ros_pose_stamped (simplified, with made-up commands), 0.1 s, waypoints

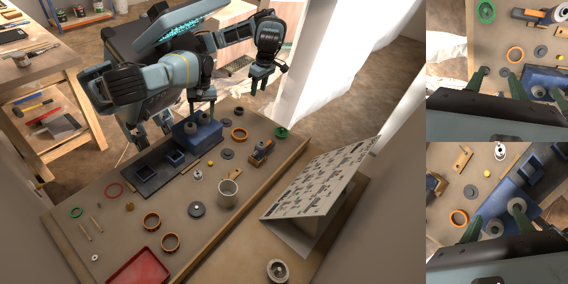R 365 -21 181, 19 -13 -97, -59 -81 0, 67. L 457 219 237, 1 0 -100, -9 -100 0, 51. Base. Camera 874 -552 835, -43 52 -74, 73 68 5
right_pose: {position: {x: 0.3646, y: -0.0210, z: 0.1807}, orientation: {x: 0.944, y: -0.309, z: 0.110, w: 0.034}}
right_gripper: {position: 0.0668}
left_pose: {position: {x: 0.4566, y: 0.2186, z: 0.2367}, orientation: {x: -0.999, y: 0.043, z: -0.004, w: 0.001}}
left_gripper: {position: 0.0511}
base: {forward: 0.0000, left: 0.0000, turn_left: 0.000}

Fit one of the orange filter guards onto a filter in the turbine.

right_pose: {position: {x: 0.4060, y: -0.0860, z: 0.1715}, orientation: {x: 0.940, y: -0.326, z: 0.094, w: 0.032}}
left_pose: {position: {x: 0.4565, y: 0.2180, z: 0.2374}, orientation: {x: -0.999, y: 0.036, z: -0.003, w: 0.001}}
base: {forward: 0.0002, left: 0.0004, turn_left: 0.000}
